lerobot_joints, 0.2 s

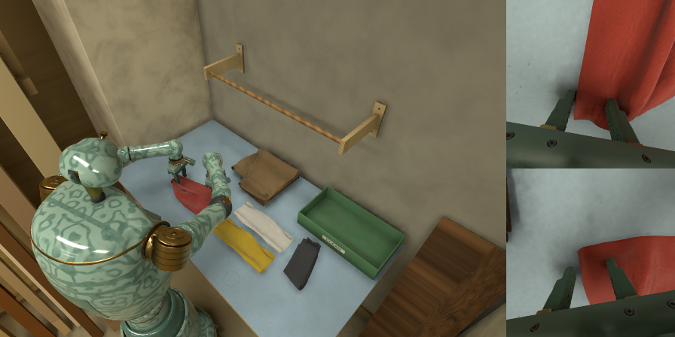R joints 66 0 -62 51 85 -110 -11, 563 -37 18, 0 -1 -100, -100 1 0, 46. L joints 72 26 -79 70 100 -100 -16, 556 183 19, 0 1 -100, -100 0 0, 46. Torso joints 350. Base. Camera -230 -671 1158, 62 34 -70, 45 -89 -2
{"right_j1.pos": 66.4, "right_j2.pos": 0.1, "right_j3.pos": -62.3, "right_j4.pos": 50.8, "right_j5.pos": 85.1, "right_j6.pos": -109.5, "right_j7.pos": -11.0, "right_grip.pos": 42, "left_j1.pos": 72.2, "left_j2.pos": 26.1, "left_j3.pos": -79.1, "left_j4.pos": 69.7, "left_j5.pos": 100.1, "left_j6.pos": -100.0, "left_j7.pos": -16.3, "left_grip.pos": 42, "t1.pos": 350.2, "forward.pos": 0.0, "left.pos": 0.0, "turn_left.pos": 0.0}

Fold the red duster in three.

{"right_j1.pos": 66.2, "right_j2.pos": -0.6, "right_j3.pos": -62.5, "right_j4.pos": 49.2, "right_j5.pos": 84.1, "right_j6.pos": -108.1, "right_j7.pos": -12.3, "right_grip.pos": 42, "left_j1.pos": 71.5, "left_j2.pos": 25.7, "left_j3.pos": -79.1, "left_j4.pos": 68.5, "left_j5.pos": 99.1, "left_j6.pos": -99.0, "left_j7.pos": -17.4, "left_grip.pos": 42, "t1.pos": 350.2, "forward.pos": 0.0, "left.pos": 0.0, "turn_left.pos": 0.0}
